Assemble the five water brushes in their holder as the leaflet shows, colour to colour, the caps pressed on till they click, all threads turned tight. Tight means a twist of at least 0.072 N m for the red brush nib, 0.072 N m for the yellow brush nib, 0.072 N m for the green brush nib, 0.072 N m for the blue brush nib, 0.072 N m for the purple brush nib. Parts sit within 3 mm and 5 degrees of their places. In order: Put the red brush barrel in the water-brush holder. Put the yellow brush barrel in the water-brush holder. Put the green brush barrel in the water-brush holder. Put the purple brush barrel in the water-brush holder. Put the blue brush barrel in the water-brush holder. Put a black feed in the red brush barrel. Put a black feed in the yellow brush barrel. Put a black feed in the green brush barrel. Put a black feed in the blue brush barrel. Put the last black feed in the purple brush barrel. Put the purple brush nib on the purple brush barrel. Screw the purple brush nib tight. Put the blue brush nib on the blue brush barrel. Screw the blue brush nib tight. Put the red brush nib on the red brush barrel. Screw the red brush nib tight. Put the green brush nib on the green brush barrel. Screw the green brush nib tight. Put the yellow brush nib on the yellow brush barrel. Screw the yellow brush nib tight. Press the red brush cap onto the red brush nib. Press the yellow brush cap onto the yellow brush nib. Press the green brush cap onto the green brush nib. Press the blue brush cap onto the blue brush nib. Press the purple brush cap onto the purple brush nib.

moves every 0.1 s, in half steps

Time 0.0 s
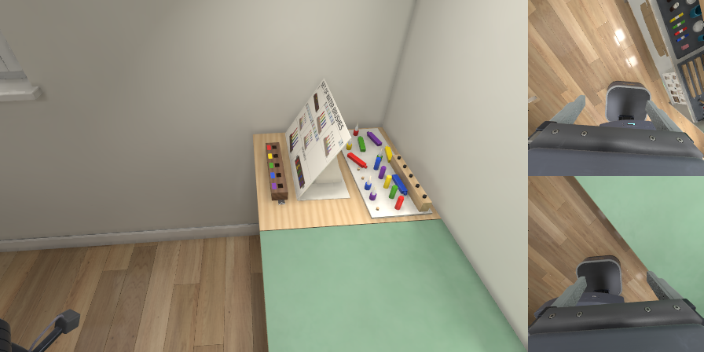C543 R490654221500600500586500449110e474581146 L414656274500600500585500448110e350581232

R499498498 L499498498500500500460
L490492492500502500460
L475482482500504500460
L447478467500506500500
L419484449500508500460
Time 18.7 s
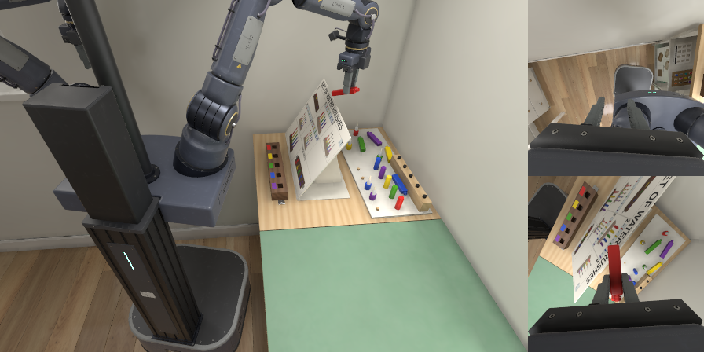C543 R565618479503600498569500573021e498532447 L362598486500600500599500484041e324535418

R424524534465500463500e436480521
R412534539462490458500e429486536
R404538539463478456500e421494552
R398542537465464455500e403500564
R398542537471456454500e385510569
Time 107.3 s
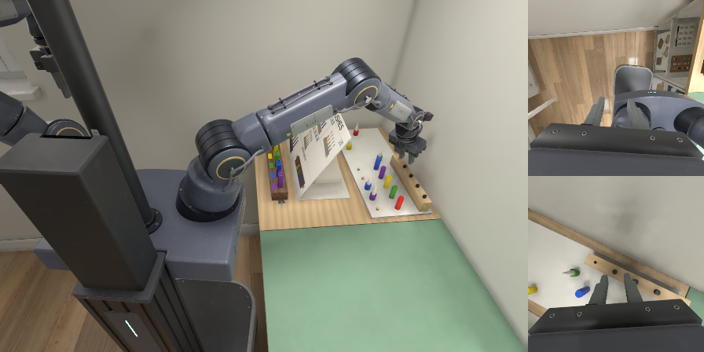C543 R625678461533592523558500419028e550581411 L370598438500600500600500491041e336535367

hold
R497496501
hold
hold
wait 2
R496496500
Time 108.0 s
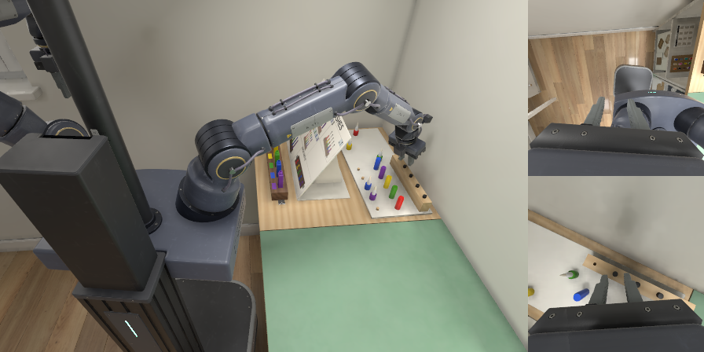C543 R625679461533591523558500419028e551582412 L369598438500600500600500491041e336535367

hold
hold
hold
R501512503
R507526505
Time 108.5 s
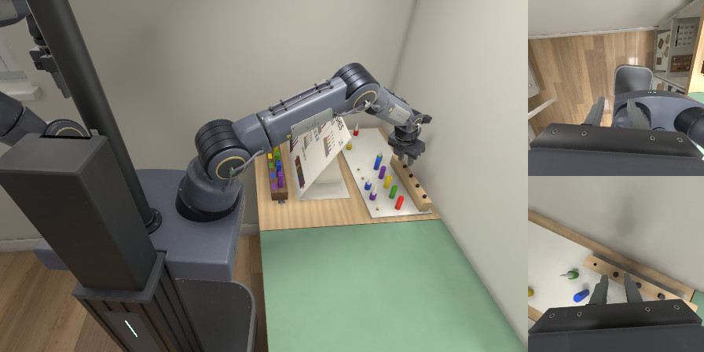C543 R625680462533591524558500419028e551583412 L369598438500600500600500491041e336535367

R508532507
R509526505500500500472
R505516504
R502506501
hold
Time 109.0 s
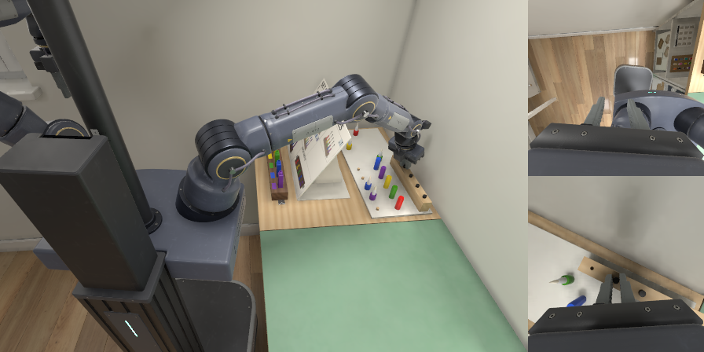C543 R627686463533592523558500419011e552591414 L369598438500600500600500491041e336535367

hold
hold
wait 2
R498478499
R498458499
R496444499
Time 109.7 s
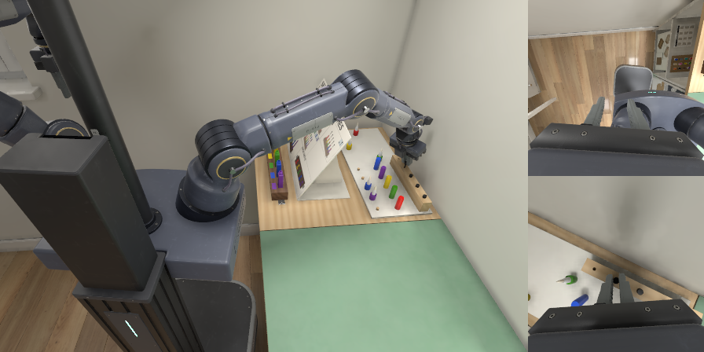C543 R627682464533591523558500419010e551588413 L369598438500600500600500491041e336535367

R494442498
R483432500
R467420503499500502500
R442410506498498506500
R419406510495498507500
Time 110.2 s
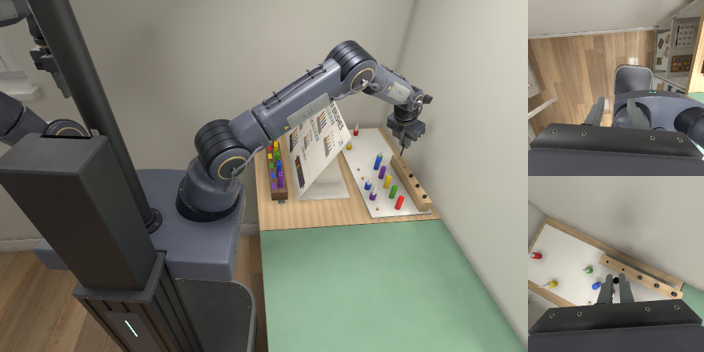C543 R620663464531592523559500419010e546570412 L369598438500600500600500491041e336535367

R407410510495500507500
R402414511495500507500
R403416513495498507500
R403416515496498505500
R402416517497500503500
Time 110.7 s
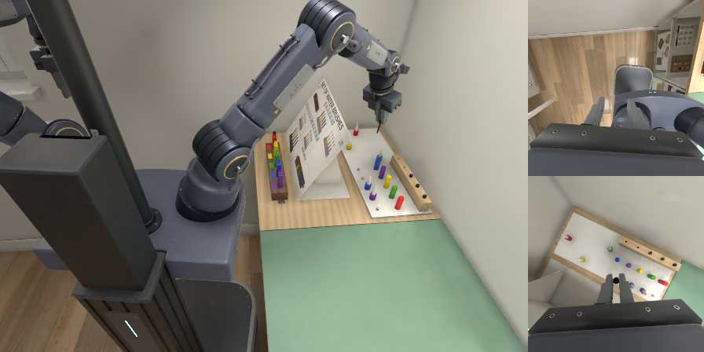C543 R596641468527594520559500419010e530547409 L369598438500600500600500491041e336535367

R401412521
R402414523500502500500e444448468
R403418526503504497500e449456466
R399428531504504495500
R394444533505504493500
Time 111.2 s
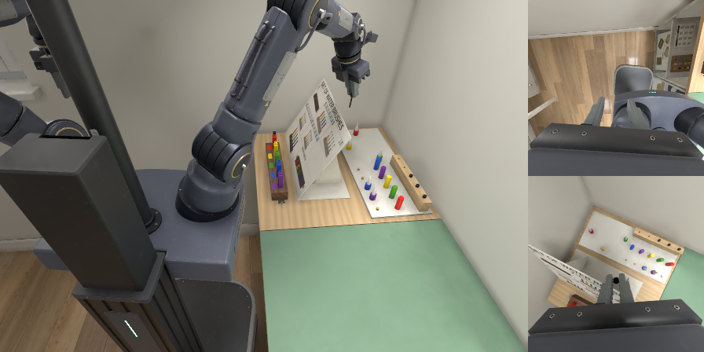C543 R567618475530593521557500418010e515534401 L369598437500600500600500491041e336535367

R388478531505504493500
R382510531504502495500
R383542527
R392560522501500498500
R395574519
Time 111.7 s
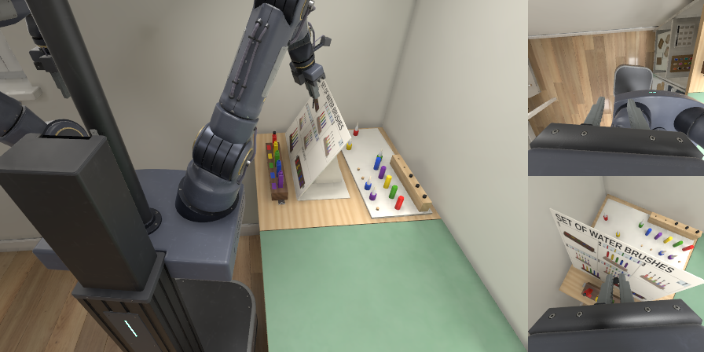C543 R537625483534591522556499417010e509531402 L369598438500600500600500491041e336535367

R402580517
R403588515502500501500
R412588514
R417590512e483528579
R426588509
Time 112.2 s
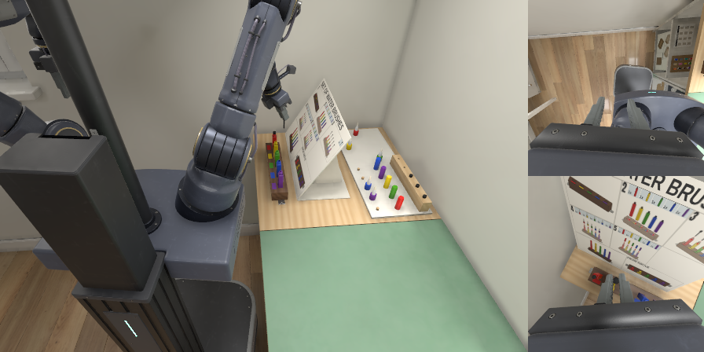C543 R516647486534591523556500417010e505536420 L369598438500600500600500491041e336535367

R447576506
R469560503
R487532500
hold
hold
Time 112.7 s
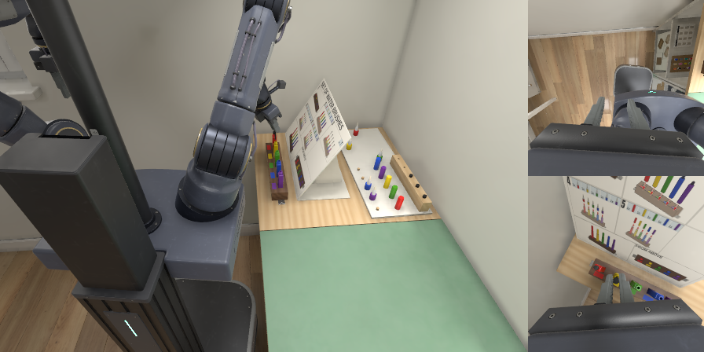C543 R508660487534591523556500417010e501541432 L369598438500600500600500491041e336535367

hold
hold
R500500500500498500500
R500504500
R502512501500500500500
R503518499
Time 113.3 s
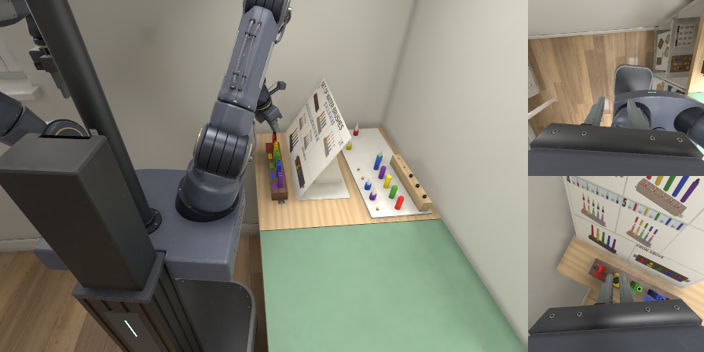C543 R508661488534591523557500418010e501542433 L369598438500600500600500491041e336535367

R501518498
R499520497
R501522498
R501526498
R499528497
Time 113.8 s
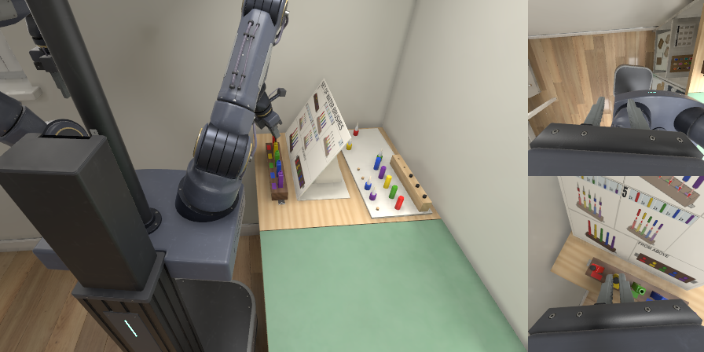C543 R508668488534591523556500417010e499545438 L369598438500600500600500491041e336535367

R499528497
R501526498
R499520497
hold
hold
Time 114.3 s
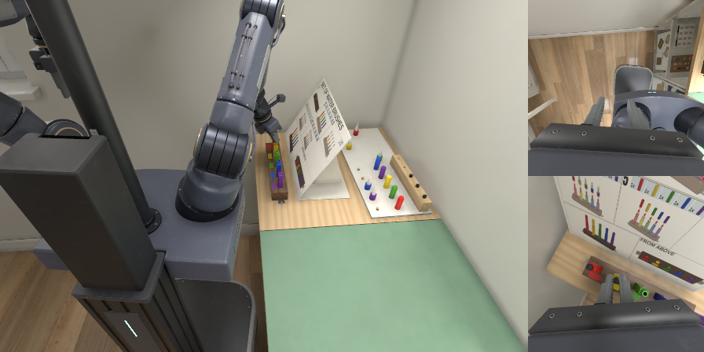C543 R508673488534591523556500417010e498548442 L369598438500600500600500491041e336535367

hold
R501502498499500502513
hold
hold
hold
hold
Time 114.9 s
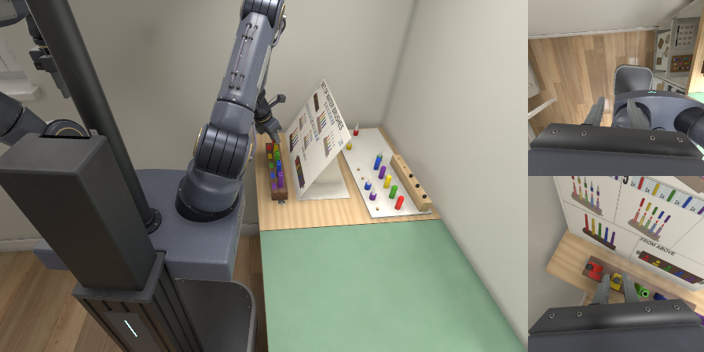C543 R508673488533591523556500417023e498549442 L369599438500600500600500491041e336535367

hold
R498488495
R493470491
R504448484501506498505
R527428478501512496500
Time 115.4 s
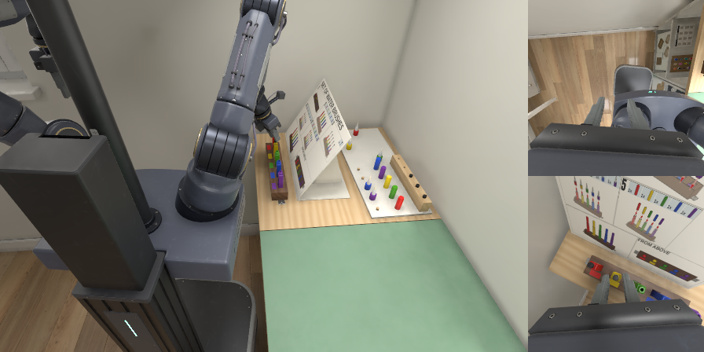C543 R508667486534591522555500417023e498545438 L369598438500600500600500491041e336535367

R555414473503518497500
R576410468503524497500
R587410466501526496500
R592412466501524496500
R595418463501520496500
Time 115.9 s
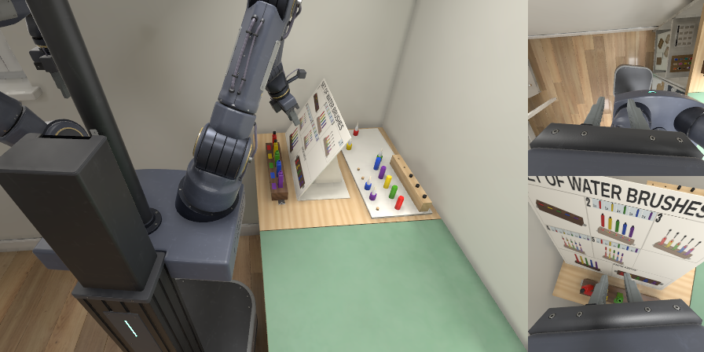C543 R527645479541590517538500408028e505534416 L369598438500600500600500491041e336535367

R599424458499516497500
R598434453497510501500
R599442452499506504500
R603452447498502506500
R604464445497496507500
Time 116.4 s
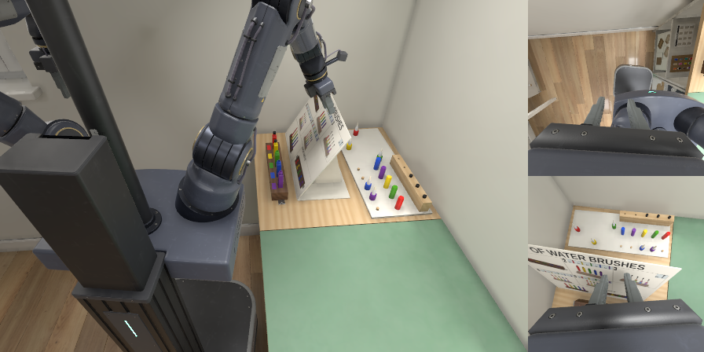C543 R551629468541591513530500404028e508530399 L369598438500600500600500491041e336535367

R608482446497494507500
R611502449498498506500
R615522455499502504500
R609542464499506502500
R605558471498510499500
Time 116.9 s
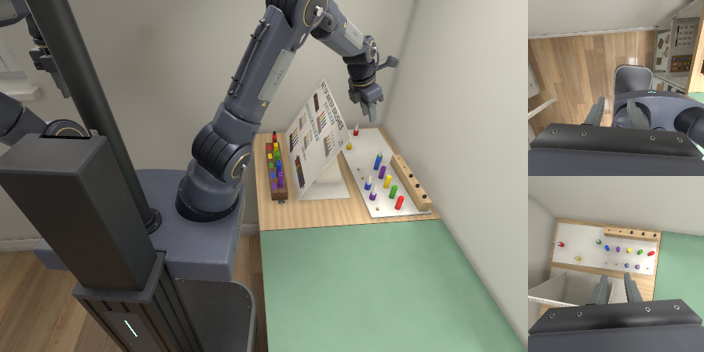C543 R583630454535593511529500404028e516534401 L369598437500600500600500491041e336535367

R603570476500514496500e564554541
R596580482501516496500
R593588486501518496500
R582590492502516494500
R577598494500512494500
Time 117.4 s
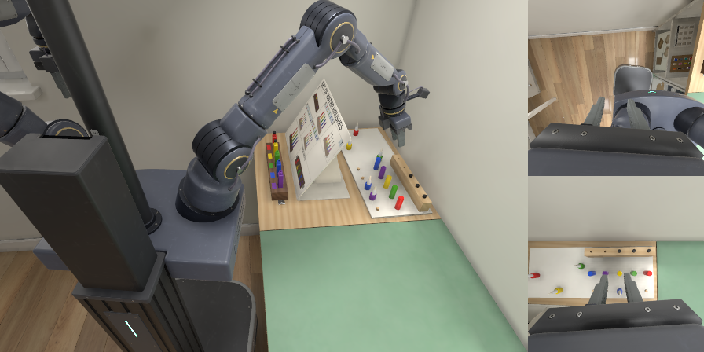C543 R609652450538592506515500401028e533552412 L369598438500600500600500491041e336535367

R569600498501510496500
R563604498501506498500
R549590501501504498500
R533570504
R518544504
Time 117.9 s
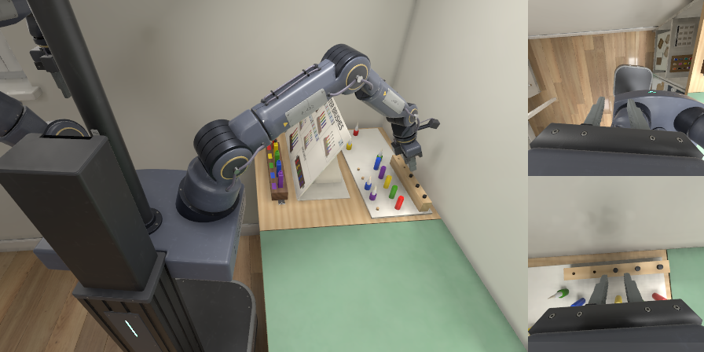C543 R624676450540592504510500400028e545575418 L370598438500600500600500491041e336535367

R506518500
hold
hold
hold
R504512501
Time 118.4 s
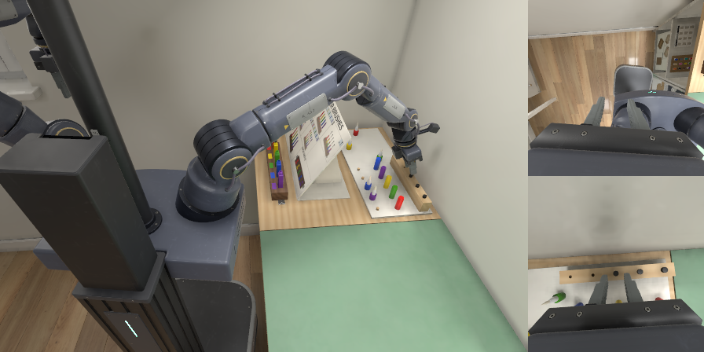C543 R626679450540592504510500400028e546578419 L369598438500600500600500491041e336535367

R510526502501500498500
R513534500
R511526500501500498472
R506516500
hold
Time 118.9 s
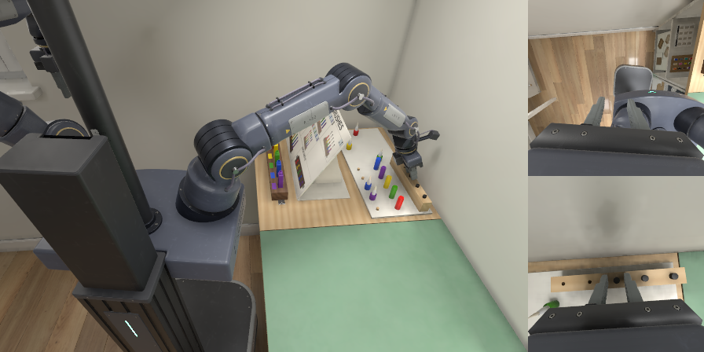C543 R629686450541591504510500400026e548585420 L369598438500600500600500491041e336535367

hold
hold
hold
R499498497
hold
hold
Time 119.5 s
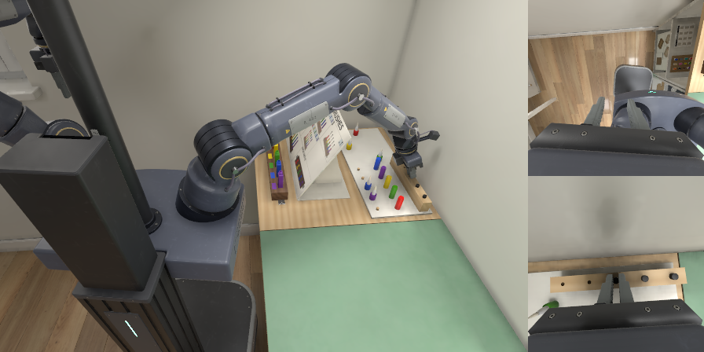C543 R629686450541591504510500400010e548586420 L369598438500600500600500491041e336535367

hold
R498478499
R498458499
R498444499
R494442500
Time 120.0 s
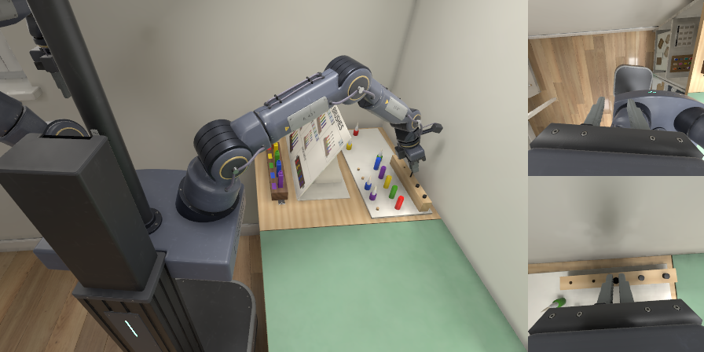C543 R629679450541591504510500400010e547581419 L369598438500600500600500491041e336535367

R480434503500502500500
R463422508500504500500
R441412514500506500500
R423408518500506500500
R413408521500506500500
